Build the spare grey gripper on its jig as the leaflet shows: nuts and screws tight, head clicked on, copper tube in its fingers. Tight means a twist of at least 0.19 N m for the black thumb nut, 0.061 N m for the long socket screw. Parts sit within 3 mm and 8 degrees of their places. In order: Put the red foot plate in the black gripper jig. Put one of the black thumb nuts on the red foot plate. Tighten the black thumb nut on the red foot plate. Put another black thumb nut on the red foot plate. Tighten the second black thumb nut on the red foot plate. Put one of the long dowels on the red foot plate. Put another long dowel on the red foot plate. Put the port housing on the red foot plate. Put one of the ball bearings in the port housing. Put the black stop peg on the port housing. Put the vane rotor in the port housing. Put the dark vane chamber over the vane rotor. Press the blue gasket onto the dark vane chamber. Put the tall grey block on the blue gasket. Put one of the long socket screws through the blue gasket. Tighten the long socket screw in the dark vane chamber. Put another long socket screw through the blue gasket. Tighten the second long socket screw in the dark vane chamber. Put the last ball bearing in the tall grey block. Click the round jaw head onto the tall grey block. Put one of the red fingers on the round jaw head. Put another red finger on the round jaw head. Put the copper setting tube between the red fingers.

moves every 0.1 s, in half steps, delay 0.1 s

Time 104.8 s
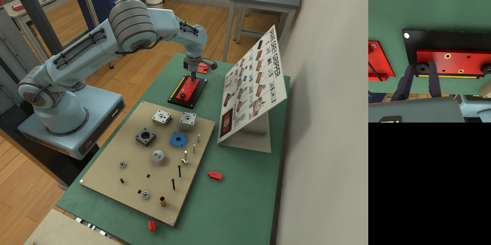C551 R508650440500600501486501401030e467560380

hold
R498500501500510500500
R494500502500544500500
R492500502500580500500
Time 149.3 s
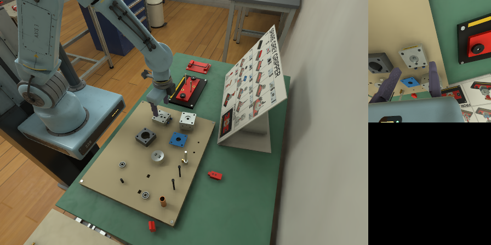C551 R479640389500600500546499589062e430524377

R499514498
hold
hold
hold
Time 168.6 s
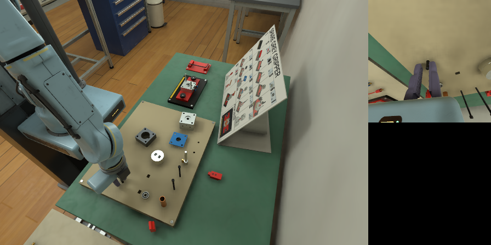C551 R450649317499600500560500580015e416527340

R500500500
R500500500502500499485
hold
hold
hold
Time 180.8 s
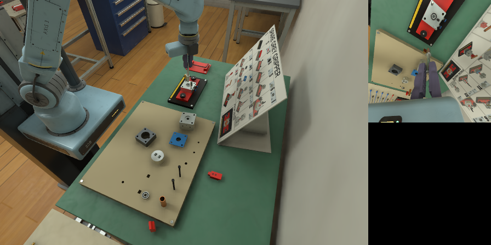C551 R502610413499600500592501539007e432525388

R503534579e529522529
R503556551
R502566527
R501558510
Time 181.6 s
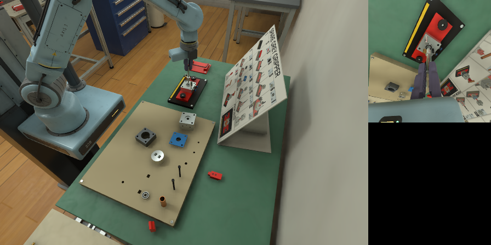C551 R502627428499600500592501539007e441532396

R500500500
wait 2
R501506502
R501512502
R500514500500502500500
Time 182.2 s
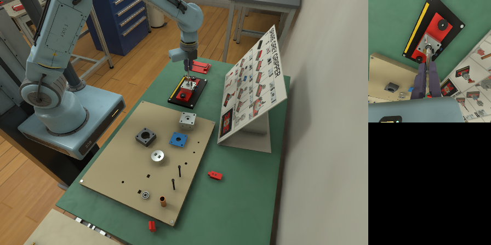C551 R502627428499600500592500539007e441532396

R499512496
R499516498
R500522500
R501516502
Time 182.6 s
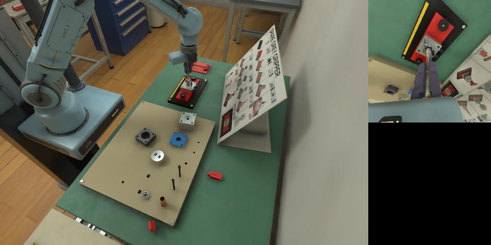C551 R502631428499600501592500539007e443533397

hold
hold
R500502500502500499514
R500502500502500499508
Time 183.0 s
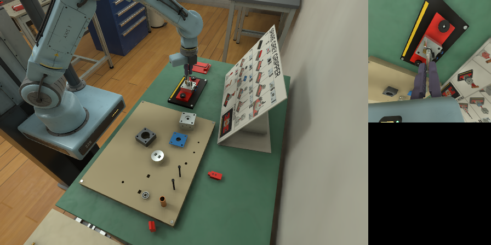C551 R502632428499600500592501538007e443534397

hold
hold
R500500500
R502498501
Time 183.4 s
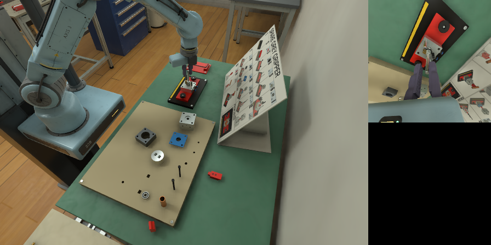C551 R502633428500600501592500539015e443534397

R507492502
R504470501
R498450494500498500500
R479458465500490500500
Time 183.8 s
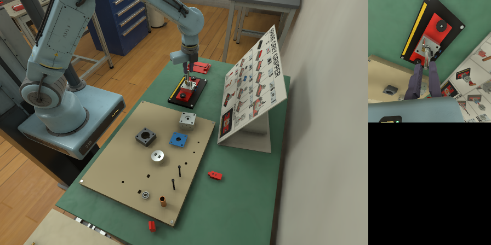C551 R503628428499600501592500539015e443533397

R464484434500484500540
R455504418500480500540
R451512412500478500540
R451516412498478501533
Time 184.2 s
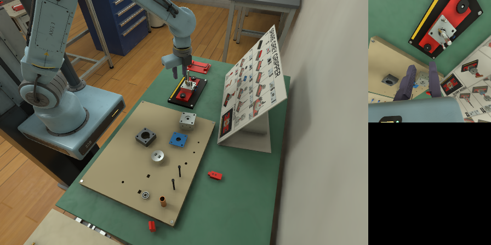C551 R495625414500600501586500550035e435527389

R451518412498480501500
R451518414500480500500
R451516412501478502500
R450516410499478502500
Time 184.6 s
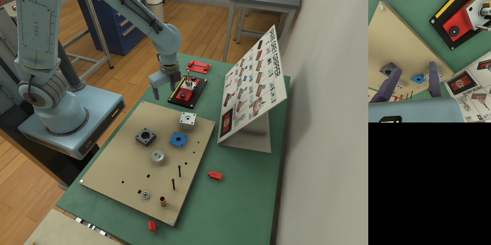C551 R484629394500600501577500564061e428522380

R451516412498480501500e472488456
R449518413500480500500
R451520414500480500500
R456530423498480501500
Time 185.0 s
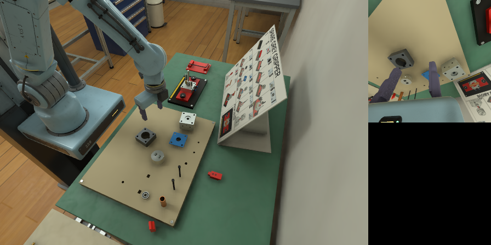C551 R473633375499600501566500575061e422520370

R465538439498484501500
R480540462500490500500
R494530485500498500500
R497520497
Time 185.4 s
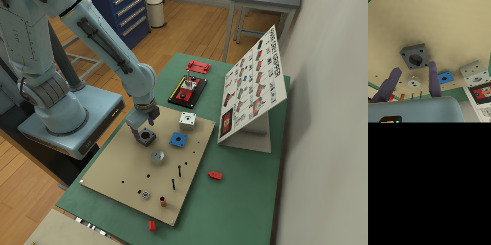C551 R467641364500600501558500582061e422521363

R500508500
hold
hold
R498510499
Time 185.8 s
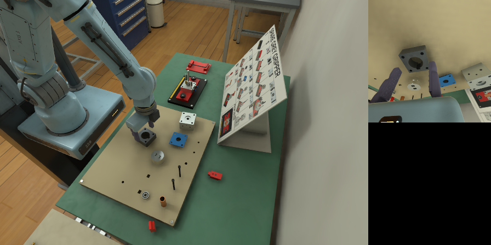C551 R467643364499600501558500581061e424522363

R497522497500502500500
R499522498
R500516500
R500510500
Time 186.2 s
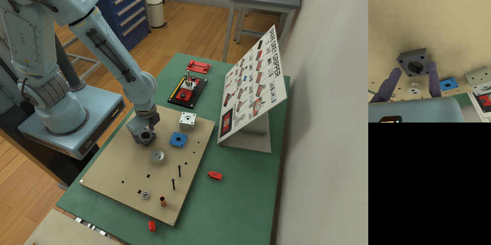C551 R467646363499600501559500581061e427524362

hold
hold
R500500500500500500460
R500500500500500500460
R500500500500500500460
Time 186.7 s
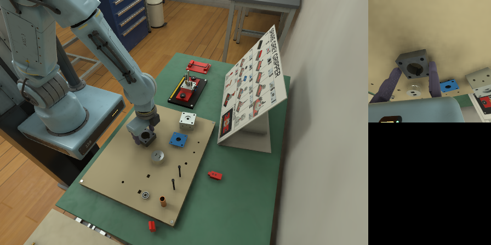C551 R467647363499600501559500581061e428525362

R500500500500500500460
R500500500500500500490
R500500500500500500490
R500500500500500500490
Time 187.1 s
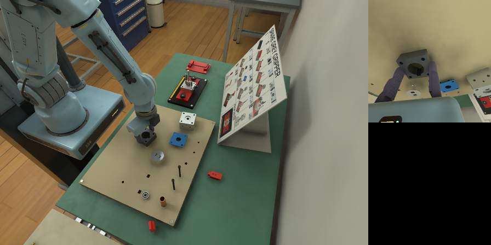C551 R467648363499600501559500581053e428525362

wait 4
R506476515500498500500
R515452531
R529448556500496500500
R541458575500492500500
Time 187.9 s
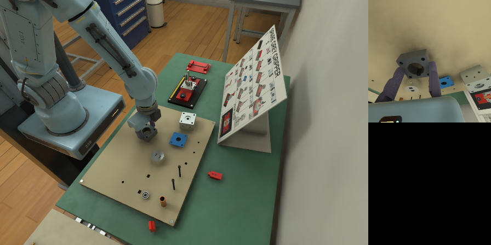C551 R468642366499600500558500581053e425522364

R547460586500490500500
R545458587500492500500
R546460584500492500500
R549460588502492499500
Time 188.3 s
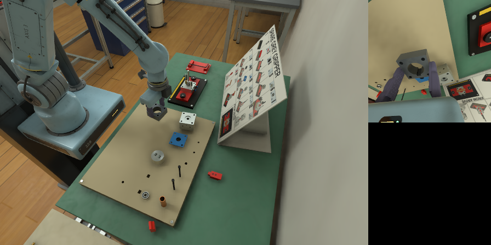C551 R478633384499600500553500585053e425521373

R547460586502492499500
R546460584500492500500e522510525
R547460586500492500500
R547460586500492500500
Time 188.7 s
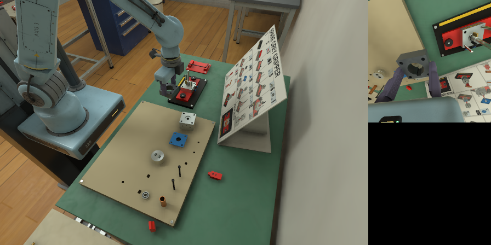C551 R488624403499600500548500588053e428522380

R545460587500492500500
R544464585500492500500
R545482582502492499500
R541508575502492499500
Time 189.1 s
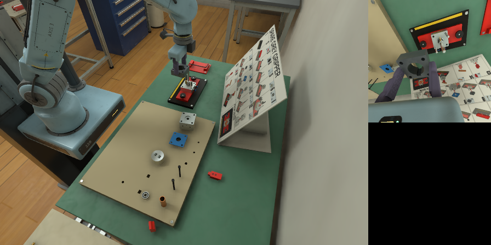C551 R498615422499600500543501590053e435526387

R524544547
R511566522
R504560505
R500542500
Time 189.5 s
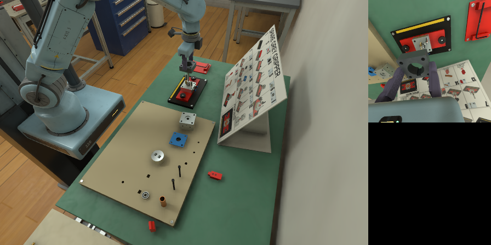C551 R504623434499600501539500592053e444534394

R500520500
R500508500
hold
hold
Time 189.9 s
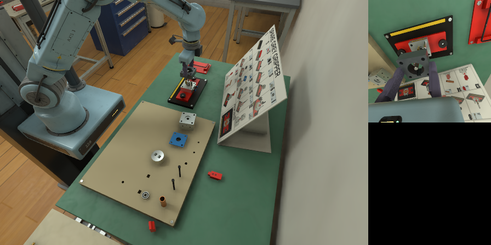C551 R504629434499600501539499592053e446536394

hold
R500512500498498501500
R500524500
R500526500
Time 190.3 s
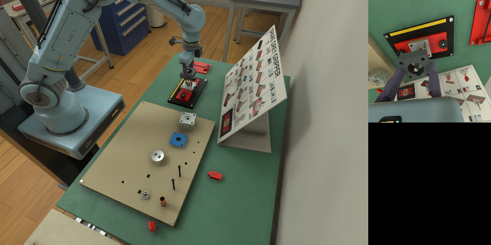C551 R504631434499600500539500592053e447536394

R500518500
R500510500
hold
hold
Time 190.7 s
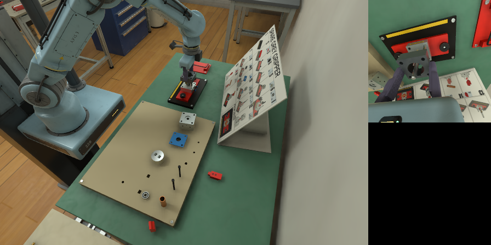C551 R504635434499600500539500592053e449538395

hold
R500510500
R500522500499502498500
R500522500
R500514500
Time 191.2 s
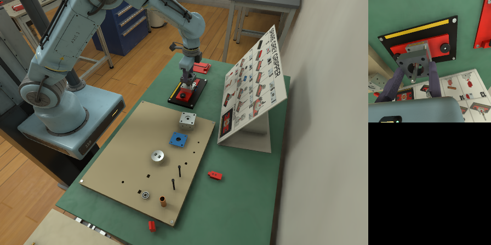C551 R504637434499600500539500592053e449539396

R499508498e507508494
Re504504493
hold
hold
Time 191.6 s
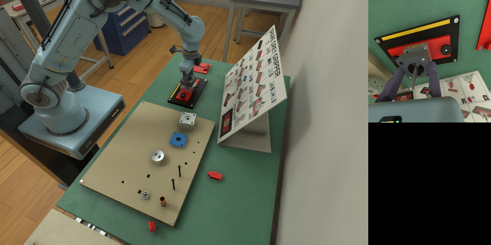C551 R504639434500600500540500592053e450540395

R501510502
R501518502
R501520502
R501514502
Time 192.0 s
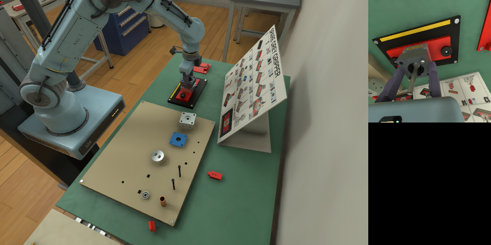C551 R504641434499600500540500592053e451541395

hold
R500502500
hold
hold
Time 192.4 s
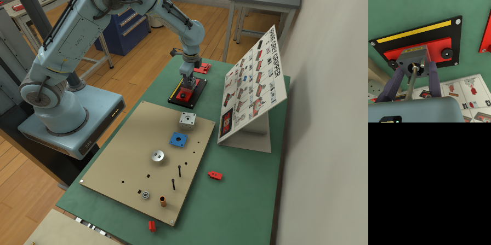C551 R504643434500600500539500592053e452542396

R500502500500500500514
R500502500500498500507
hold
hold
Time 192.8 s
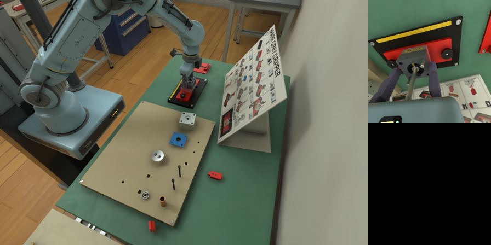C551 R504643434500600500539500592061e452542396

R501488502
R501466504
R500438500
R498414488
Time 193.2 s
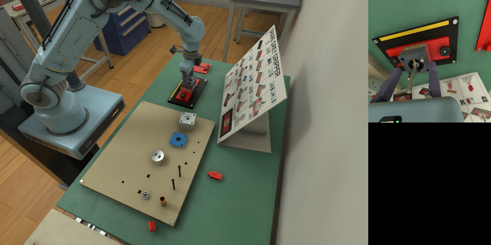C551 R504638435499600500539500592060e451541396

R495420462
R489446428501498502500
R486476404501496502500
R485496394500496500500
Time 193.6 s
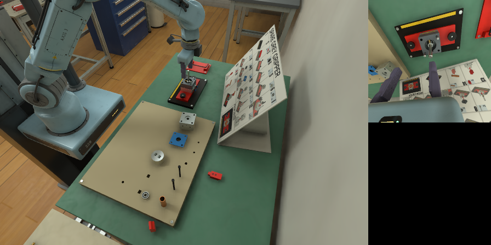C551 R503624423499600500538500593060e443532390

R485506394
R484506390500496500500
R485506394
R485508394498496501500e480492447
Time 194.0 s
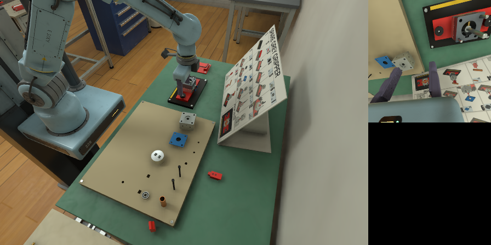C551 R499624399500600500535500594060e437528378

R484508392498496501500
R484508392
R485518400500496500500
R487538408
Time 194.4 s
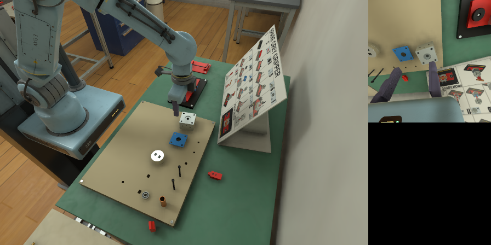C551 R496626376500600500533500595060e432526367

R489558428500498500500
R494570458
R496568480
R500554492498500501500
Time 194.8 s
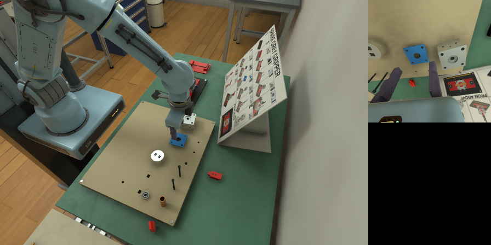C551 R494640363500600501531500595060e435530358

R500532500
R501516502
R500504500
hold
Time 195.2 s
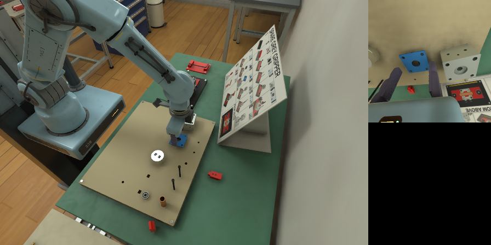C551 R494646362500600500531500595060e440534358

hold
hold
R499514498
R499526496502502499500
R501520498
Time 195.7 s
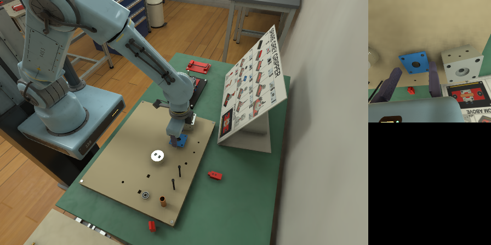C551 R494648362500600500531500595060e441535357

R501508498
R500502500
hold
hold
R500498500500500500460
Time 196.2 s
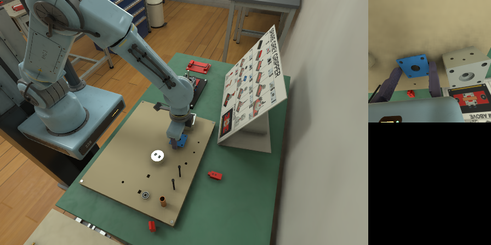C551 R495650362500600501532499595060e442536357

R500500500500500500460
R500500500500500500460
R500500500500500500490
R500500500500500500490
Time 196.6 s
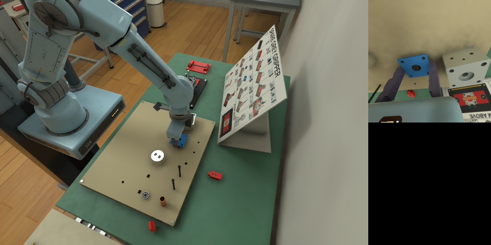C551 R494650362500600501532499595053e442536357

R500500500500500500490
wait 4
R500472500
R500442506
R502424522
